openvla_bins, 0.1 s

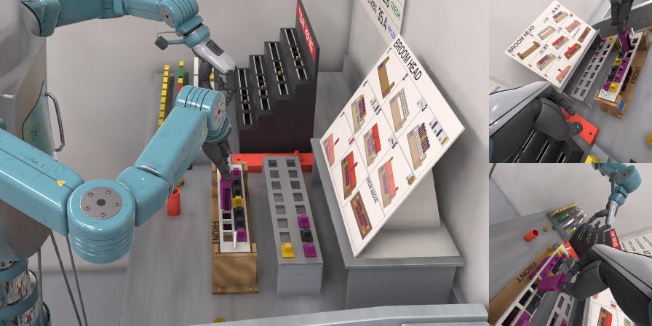R -36 15 1331, 29 81 51, -3 -52 85, 0, tips 15 36 124, 16 59 125, 6 44 63. L -59 -148 1576, -1 85 52, -92 -21 32, 9, tips 16 -30 124, 15 -64 125, 7 -44 74. Base. Camera 899, 2 -85 -52

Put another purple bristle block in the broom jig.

127 130 129 128 128 128 0 128 128 128 128 128 128 128 128 128 128 128 128 128 128 128 24 128 128 128 128 128 128 128 128 128 128 128 128
